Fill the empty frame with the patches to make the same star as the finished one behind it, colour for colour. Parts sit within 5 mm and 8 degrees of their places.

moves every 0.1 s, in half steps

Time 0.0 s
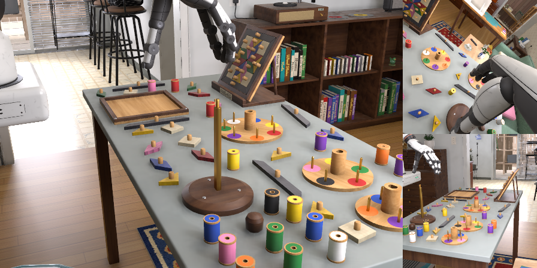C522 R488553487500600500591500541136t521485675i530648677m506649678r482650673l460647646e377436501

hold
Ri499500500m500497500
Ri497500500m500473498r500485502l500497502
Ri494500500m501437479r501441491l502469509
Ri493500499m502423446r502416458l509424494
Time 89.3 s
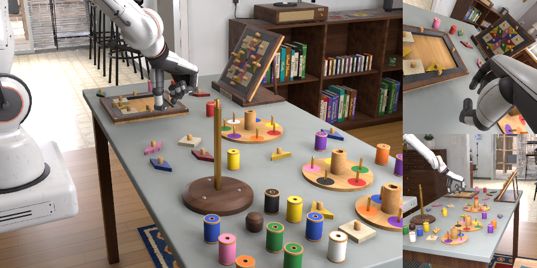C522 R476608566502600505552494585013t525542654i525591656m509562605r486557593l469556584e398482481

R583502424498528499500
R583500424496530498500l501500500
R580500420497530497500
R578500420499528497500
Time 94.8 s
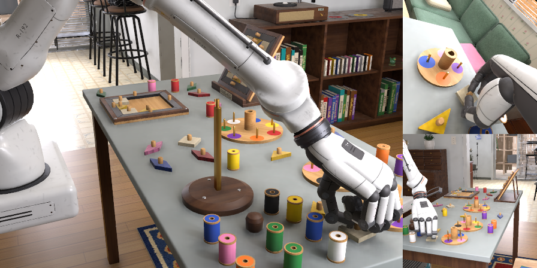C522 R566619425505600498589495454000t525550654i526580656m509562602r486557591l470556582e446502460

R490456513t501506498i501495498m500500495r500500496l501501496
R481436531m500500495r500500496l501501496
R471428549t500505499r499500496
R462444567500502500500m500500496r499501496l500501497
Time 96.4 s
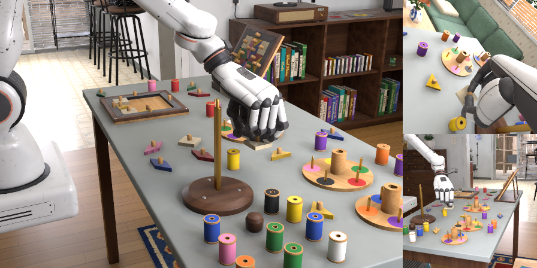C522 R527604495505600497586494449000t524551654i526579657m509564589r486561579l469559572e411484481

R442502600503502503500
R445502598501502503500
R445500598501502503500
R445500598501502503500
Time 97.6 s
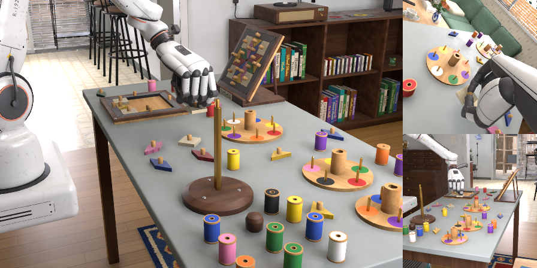C522 R492604556505600497582494444000t524551654i526579657m509564589r486561579l469559572e408487500

R445500597502502501500
R443500598501502503500
R442500600
R445500598503502503500
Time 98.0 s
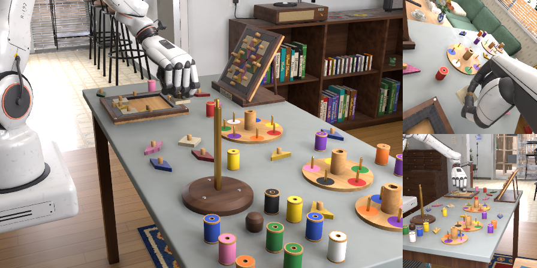C522 R478604579505600497581494442000t524551654i526579657m509564589r486561579l469559572e408491512

R446500595
R448500589502502501500
R455504579
R466522557
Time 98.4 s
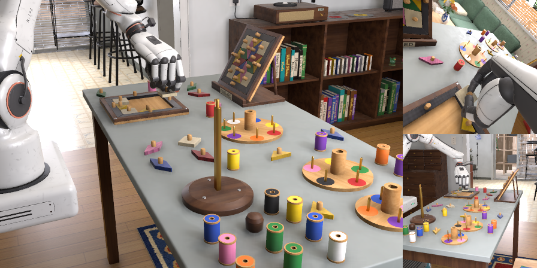C522 R468605598505600497580494441000t524551654i526579657m509564589r486561579l469559572e407498525

R479536537501500503500
R489538517
R495528507
R498516499
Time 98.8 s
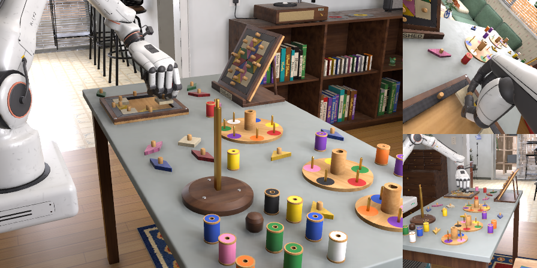C522 R466613601504600496580495440000t524551654i526579657m509564589r486561579l469559572e407502531

hold
hold
R501496498502500501500
hold
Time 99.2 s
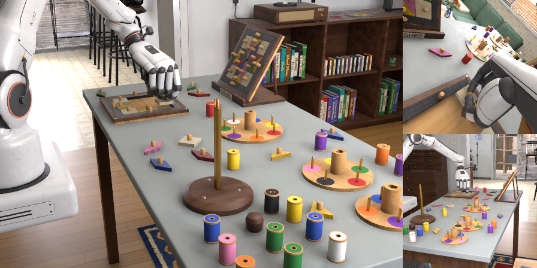C522 R466613601504600497580495441000t524551654i526579657m509564589r486561579l469559572e407502530

R499498497
R497502497501502498500
R499506497501504498500
R499510497
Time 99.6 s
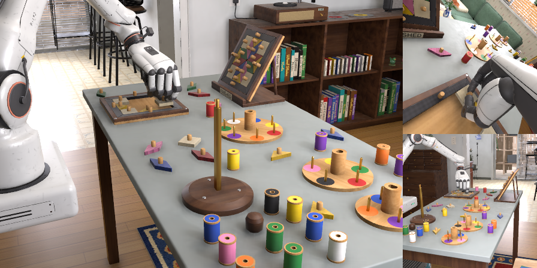C522 R466614601504600497579495439000t524551654i526579657m509564589r486561579l469559572e407503531

R499510497
R500510496
R501508498
R503508499
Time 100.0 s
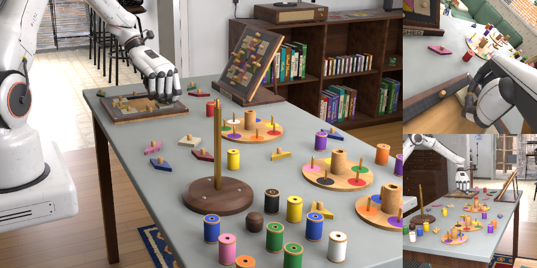C522 R466617601504600497579495439000t524551654i526579657m509564589r486561579l469559572e408504532

R503508497
R502506496
R501504498
R499502497
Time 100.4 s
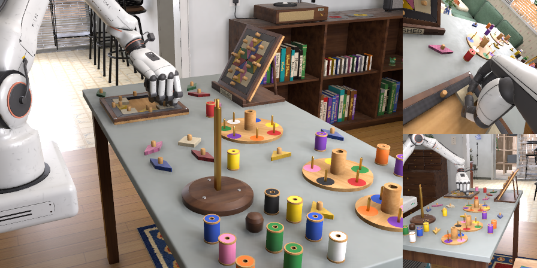C522 R466618601504600497579495439000t524551654i526579657m509564589r486561579l469559572e408504532

R499500497
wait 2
Rt501503499i500497499
R501498498t500499500i500499500
Ri500501500
R499498497t500498500i500502500
R499496497t500498500i500503500
R499492497t500497500i500503500
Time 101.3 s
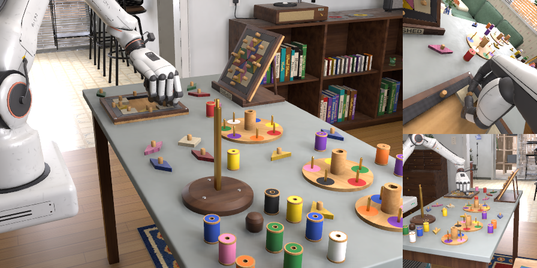C522 R466618601504600497579495439003t524548655i526581657m509564589r486561579l469559572e408504532

R502478496t500492500i499510500m500498506r500498505l501498503
R503462493500502500500t500494500m500497510l501497505
R511454479500504500500t500496500m500497511r500497510l501497508
R520458461500506500500i499502500m500500509r500500506l500499505
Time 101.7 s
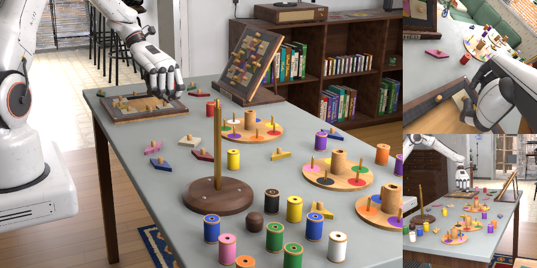C522 R467612599504600497578495438013t524542655i525591657m509561598r486559585l469556577e408501529

R532472437500508500500m500501507r500500505l500500504
R541490420500510500500r500500503l501500502
R547498407500512500500r500500503l501500502
R551498402500514500500l501500502
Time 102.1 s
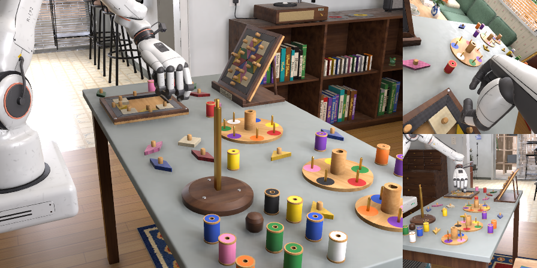C522 R476608583504600498574496433014t524542655i525591657m509562605r486558591l469556582e410495520

R552498400500514500500r500499502l500500502
R552500400498514499500
R551498402498514499500l501499502
R553498401498514499500r500500501
